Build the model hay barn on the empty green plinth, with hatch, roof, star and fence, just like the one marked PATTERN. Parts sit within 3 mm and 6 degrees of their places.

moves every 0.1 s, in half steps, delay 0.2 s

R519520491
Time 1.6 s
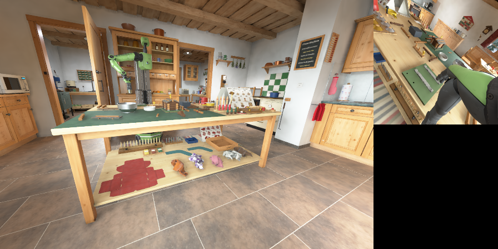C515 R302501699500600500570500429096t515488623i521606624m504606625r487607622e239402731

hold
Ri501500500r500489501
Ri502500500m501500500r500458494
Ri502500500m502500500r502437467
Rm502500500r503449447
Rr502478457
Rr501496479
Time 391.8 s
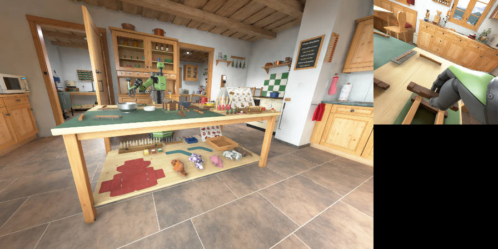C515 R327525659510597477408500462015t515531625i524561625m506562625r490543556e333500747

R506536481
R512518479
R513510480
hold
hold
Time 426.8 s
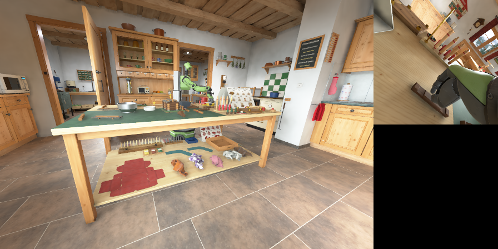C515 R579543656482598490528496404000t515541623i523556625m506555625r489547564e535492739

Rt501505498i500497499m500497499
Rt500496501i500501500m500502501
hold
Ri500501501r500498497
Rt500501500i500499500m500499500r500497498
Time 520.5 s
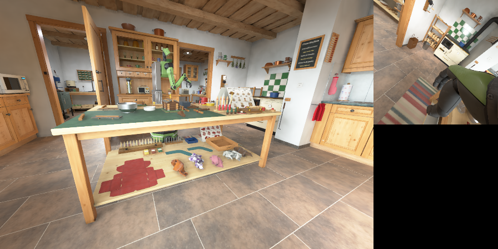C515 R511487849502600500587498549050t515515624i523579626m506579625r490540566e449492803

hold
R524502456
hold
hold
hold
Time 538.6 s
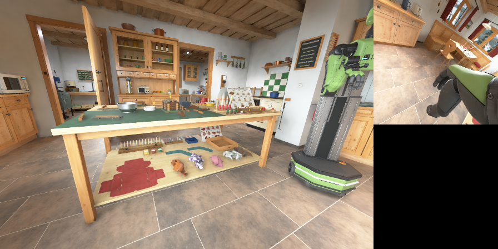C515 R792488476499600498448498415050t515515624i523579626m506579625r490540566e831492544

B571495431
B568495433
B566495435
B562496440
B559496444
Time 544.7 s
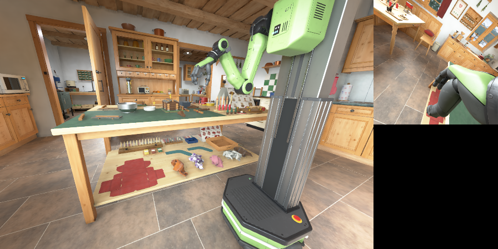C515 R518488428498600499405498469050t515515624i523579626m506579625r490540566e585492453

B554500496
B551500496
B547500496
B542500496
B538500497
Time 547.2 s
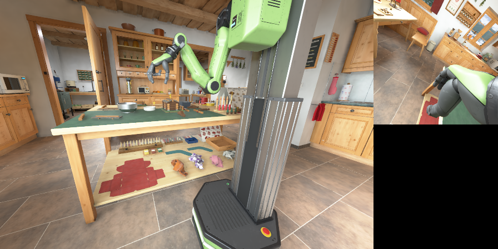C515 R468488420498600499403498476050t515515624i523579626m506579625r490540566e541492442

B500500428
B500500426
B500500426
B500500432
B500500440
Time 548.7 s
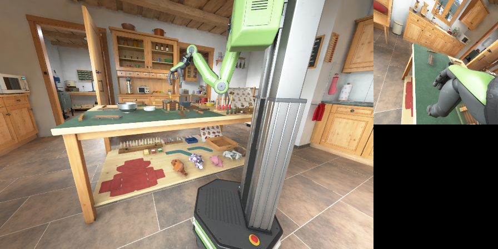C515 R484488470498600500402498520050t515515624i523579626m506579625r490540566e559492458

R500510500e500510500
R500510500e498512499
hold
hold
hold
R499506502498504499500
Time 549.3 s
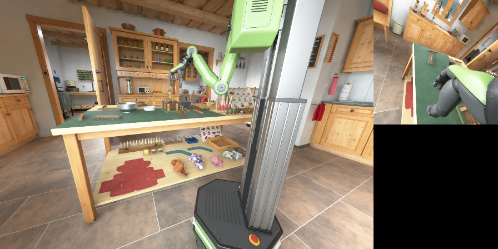C515 R484490470498600500402498520050t515515624i523579626m506579625r490540566e559493458

R498514505495508496500
R500522511493514492500
R503528517491520491500
R507534523489528491500
R508538526487532490500
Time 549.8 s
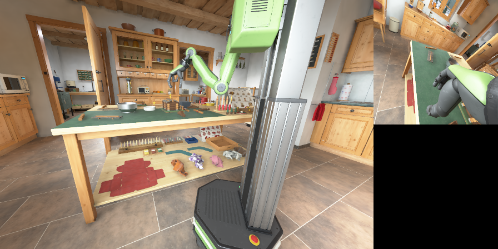C515 R484494472502600495405503530050t515515624i523579625m506579625r490540566e560493461

R509540528488534488500
R510540531488536488500
R511538534490536489500
R511536534492536490500
R513536534493536490500
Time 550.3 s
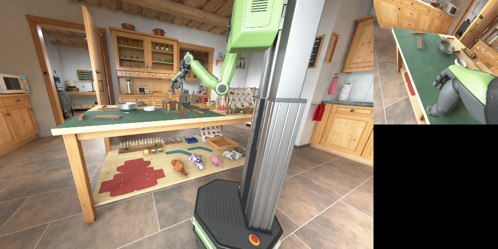C515 R487504479509598483419517556050t515515624i523579626m506579625r490540566e563493468

R514536537493536490500
R516534538495536491500
R518534539497538492500
R519532541496538494500
R518530543499538493500
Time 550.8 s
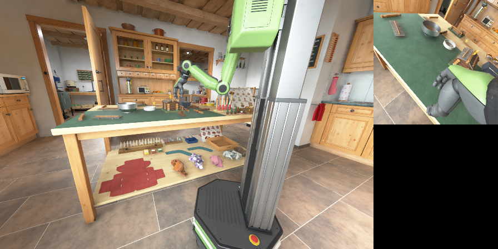C515 R491513488509596474444527578050t515515624i523579626m506579625r490540566e567492475

R520530544499538493500
R520530544501538494500
R522528545502538496500
R523526546504538495500
R527524547504538495500
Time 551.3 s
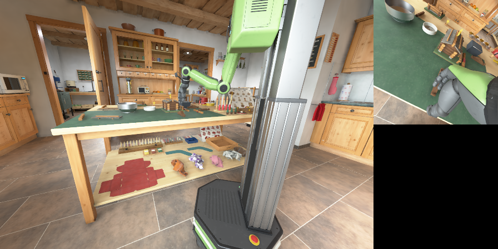C515 R495520498505596471472529591050t515515624i523579626m506579625r490540566e569491481

R527524547504538495500
R526522549506538496500
R528520550508538497500
R530518551510536498500
R532516551510536498500
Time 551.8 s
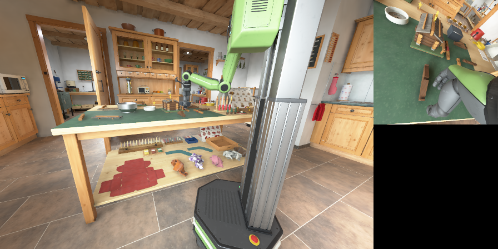C515 R501526510499597474506526596050t515515624i523579626m506579625r490540566e572489487

R532514551510538498500
R532514551512538499500
R534512550513536499500
R536510551513536499500
R538508552515536500500
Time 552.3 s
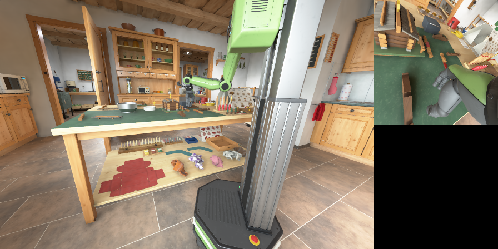C515 R510531525493599486542516590050t515515624i523579626m506579625r490540566e576486495

R537506554515536500500
R538504552515534500500
R540502553517534501500
R541500551517534501500
R542498552519534502500
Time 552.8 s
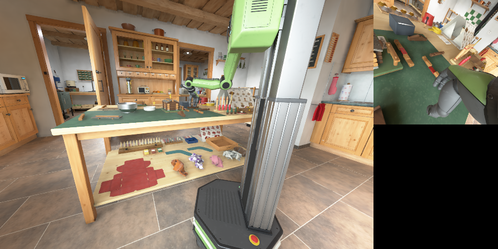C515 R520533539490599503568505573050t515515624i523579625m506579625r490540566e579482501

R542494552519534502500
R542494552522532501500
R543494550521532503500
R542498547521530503500
R537512541516526503500
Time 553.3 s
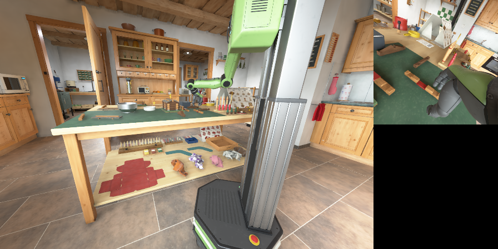C515 R531532554492597523587495550050t515515624i523579626m506579625r490540566e581478506

R528528530509518504500
R515534515505510504500
R506528505500504504500
R503516499499500502500
hold
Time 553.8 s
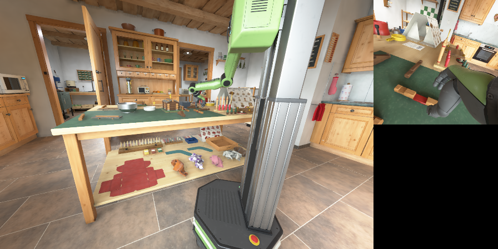C515 R537538561493595532593495536050t515515624i523579626m506579625r490540566e581478507

hold
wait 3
R501498498
hold
hold
hold
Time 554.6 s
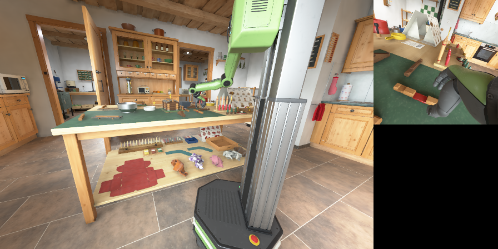C515 R537539560492595532593495537050t515515624i523579626m506579625r490540566e582478506

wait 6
R504510506t500506500i500495500m500496500
R508524510
R508538510497498503500i500495500m500496500
R504544506496498505500t500504500i500496500m500496500
R501538503t500502500i500498500m500499500
R500526500497500503500t501508499i500496499m500497499r500500498
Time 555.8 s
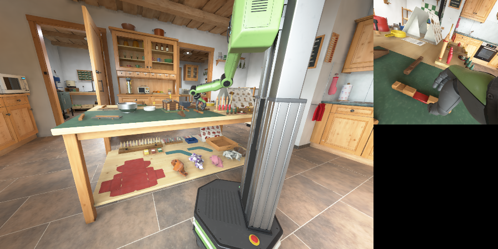C515 R538546562491595530593497537038t515521624i523573626m506574625r490540566e581479506

R501514498t500501500i500498500m500499500r500501500
Rt500507498i500495499m500496499r500500499
Rt500497501i500501501m500499501r500500501
Rt500501501i500497500m500498501
Rt500501501i500496500m500497501
Rt500504500i500494500m500495500
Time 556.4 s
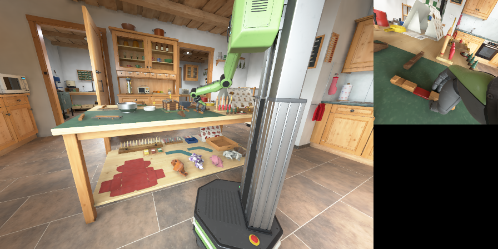C515 R538549562490595528593499537030t515525624i523570625m506571625r490540565e580479505

Rt500505500i500495500m500495500
Rt500504500i500496500m500495500
Rt500504500i500495500m500495500
Rt500499500i500499500m500495500
Rm500495500
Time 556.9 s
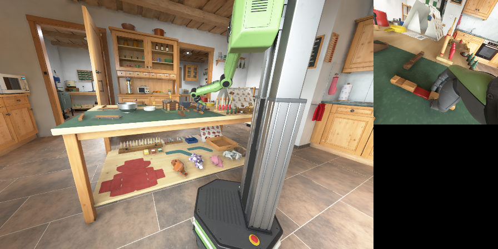C515 R538549562490595528593499537020t515529625i523563625m506565625r490540566e580479505

Rt500506499i500497499m500499499
Rt501515496i499493498m500497498r500500498
Rt501521493i499491497m500494496r500500497
Ri498490497m500492497
Rt502518494m500491496r500500497
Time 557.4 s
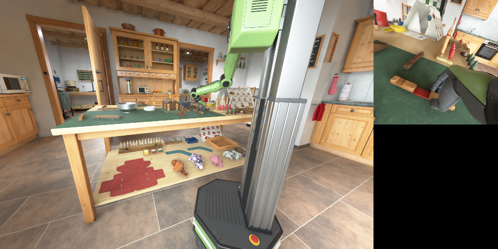C515 R538549562490595528593499537016t515531624i524561625m506562625r490540565e580479505

Rr500500497
hold
Rr500500497
hold
R500498500
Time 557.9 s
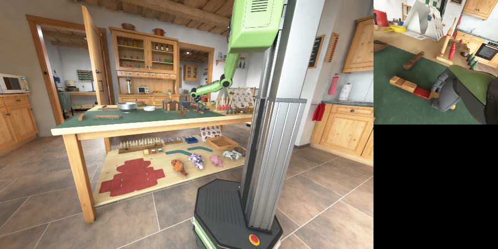C515 R538549562490595528593499537015t515532624i523561626m507562625r490540560e580479505

R500490500r500501498
R498480499503500499500
R498466499503500497500
R497454503504500495500i499489496r500501499
R488438521505502494500
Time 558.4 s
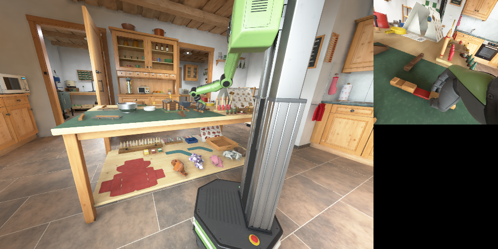C515 R538546562490595530593498537015t515532624i523561626m507562625r490541557e580479505

R477428542505504494500
R465426563502506495500
R462428575498508495500
R465428578495510498500
R469422578492510499500
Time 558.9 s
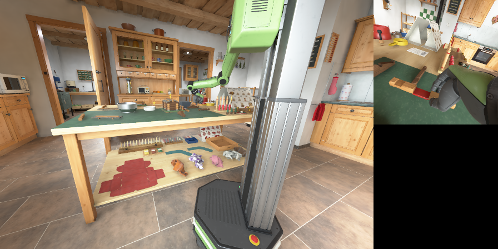C515 R533530572496594533594492534015t515531624i524561625m507562625r490542556e576474511

R478416573491512500500
R484410570488512503500
R492408562482514505500
R500408555479514508500
R506416540478512510500t503518495r500501499
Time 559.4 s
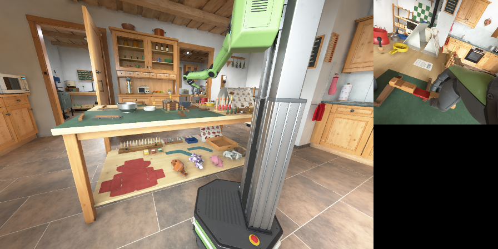C515 R527509591499597523597496525015t515531624i524561625m507562625r490542556e557460521

R510430526480508511500
R509452515485506509500
R506472507490504507500
R504488502
hold
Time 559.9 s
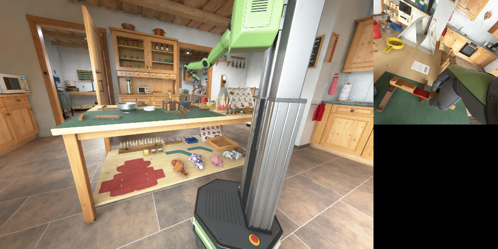C515 R528491599492599506598507516015t516531625i524560625m507561625r490543555e547441529

R500498500500498500500t503519494m499492497
hold
R498498499500500500500
R499500497
B500500507
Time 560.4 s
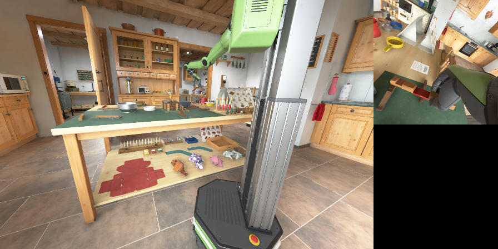C515 R528490599491599504598508516015t516531625i524560625m506561625r490543555e547439529

B500500519
B500500535
R495498498 B500500549
B500500560
R495500496 B500500568
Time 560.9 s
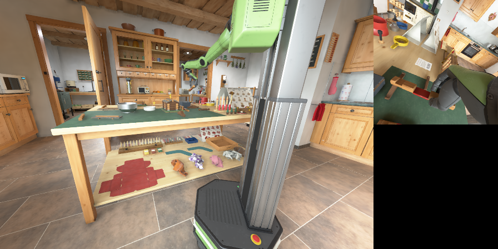C515 R516490595491599504597508522015t516531625i524560625m506561625r490543555e541439527

B500500574
B500500577
B500500577
B500500573
R500498500 B500500568
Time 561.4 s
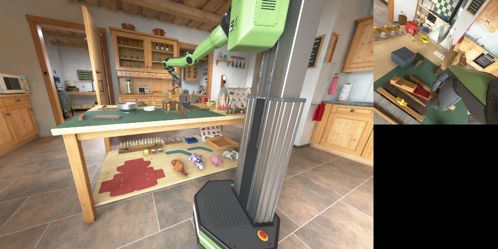C515 R470490570490599501588508546015t516531625i524560625m506561625r490543555e513439512

B500500559
B500500548
B500500535
R503500503 B500500520
B501500507
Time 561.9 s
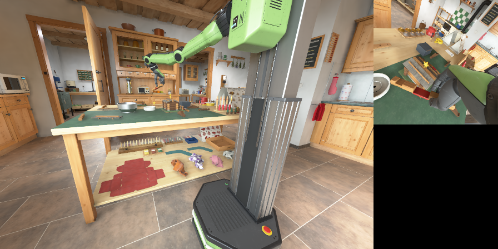C515 R438490541490599499576508564015t516531625i524560625m506561625r490543555e492439493

R504498506 B505500501
B510500501
B517500503
B524500505
R495502496 B531500506
